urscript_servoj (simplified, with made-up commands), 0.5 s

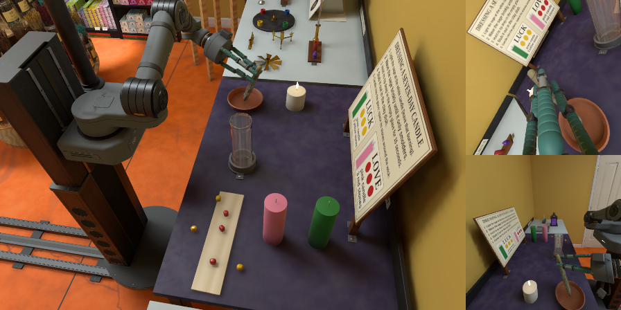R joints -3 -86 63 75 -97 114 110, 475 342 183, 86 -41 -30, -46 -89 -8, 33. Torso joints 804. Base. Camera 615 -659 914, -15 64 -76, 98 18 -5
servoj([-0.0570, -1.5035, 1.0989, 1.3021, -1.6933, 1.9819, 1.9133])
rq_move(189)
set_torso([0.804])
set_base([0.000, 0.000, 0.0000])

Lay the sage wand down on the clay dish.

servoj([0.1372, -1.5201, 0.9766, 1.2428, -1.3539, 1.6654, 1.8746])
rq_move(200)
set_base([0.000, 0.000, -0.0004])
